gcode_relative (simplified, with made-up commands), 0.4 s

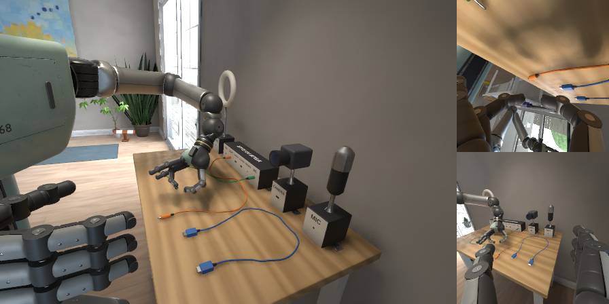R 421 -233 274, 57 82 -7, 82 -56 4, 126, tips 0 -75 145, 23 74 147, 0 74 147, -23 74 147. L 401 166 68, -32 -63 -71, 94 -31 -15, 23, tips 0 21 129, 23 -102 129, 0 -19 130, -23 -102 129. Base. Camera 581 -414 426, -6 93 -35, 99 9 6

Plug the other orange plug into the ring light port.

T1 G91 G1 X0.2 Y-1.0 Z-0.3
T2 G91 G1 X-10.5 Y-38.4 Z-11.4 A1.3 B-3.4 C-20.7 S22.3
